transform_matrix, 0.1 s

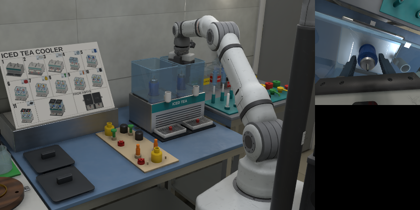R 666 -323 191, -1 -2 -100, -98 -21 1, 54. Camera -405 960 691, 64 -68 -35, -72 -69 2
matrix: 0.210 -0.978 -0.011 0.666 -0.978 -0.210 -0.019 -0.323 0.016 0.014 -1.000 0.191; gripper: 0.054

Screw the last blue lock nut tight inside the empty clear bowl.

matrix: 0.531 -0.847 -0.009 0.667 -0.847 -0.531 -0.014 -0.323 0.007 0.015 -1.000 0.191; gripper: 0.014
